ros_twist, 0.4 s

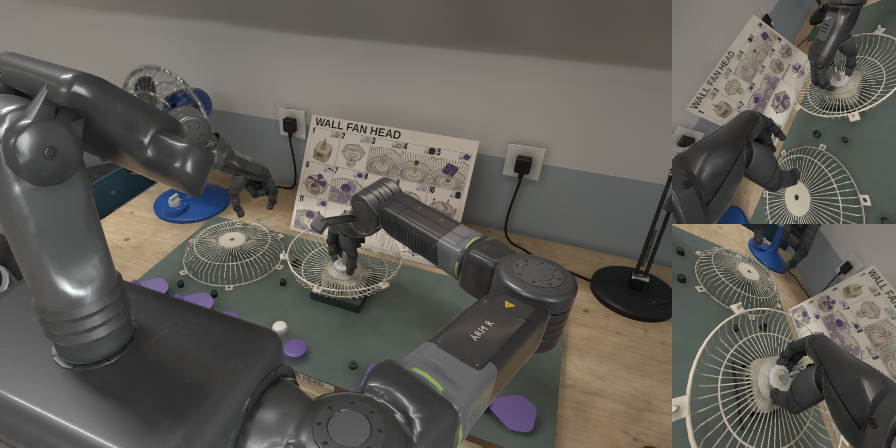R 542 2 96, 0 0 -100, 67 74 0, 34, tips 15 21 124, 25 70 125, 6 71 125, -10 40 61, -21 40 55. L 551 211 171, 0 0 -100, -77 64 0, 32, tips 15 -14 124, 15 -79 125, 6 -43 74, -10 -40 66, -21 -39 59. Base. Camera -187 -304 714, 76 34 -55, 40 -92 -1

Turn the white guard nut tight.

right_twist: {linear: {x: 0.000, y: -0.003, z: 0.002}, angular: {x: 0.00, y: 0.00, z: -1.72}}
right_gripper: {position: 0.020}
right_thumb: {thumb_x: 0.000, thumb_y: 0.000, thumb_z: 0.000}
right_index: {index_x: 0.000, index_y: 0.000, index_z: 0.000}
right_middle: {middle_x: 0.000, middle_y: 0.000, middle_z: 0.000}
right_ring: {ring_x: 0.000, ring_y: 0.002, ring_z: -0.006}
right_little: {little_x: -0.001, little_y: 0.002, little_z: -0.005}
left_twist: {linear: {x: 0.001, y: 0.000, z: 0.000}, angular: {x: 0.00, y: 0.00, z: 0.00}}
left_gripper: {position: 0.032}
left_thumb: {thumb_x: 0.000, thumb_y: 0.000, thumb_z: 0.000}
left_index: {index_x: 0.000, index_y: 0.000, index_z: 0.000}
left_middle: {middle_x: 0.000, middle_y: 0.000, middle_z: 0.000}
left_ring: {ring_x: 0.000, ring_y: 0.000, ring_z: 0.000}
left_little: {little_x: 0.000, little_y: 0.000, little_z: 0.000}
cmd_vel: {linear: {x: 0.000, y: 0.000}, angular: {z: 0.000}}
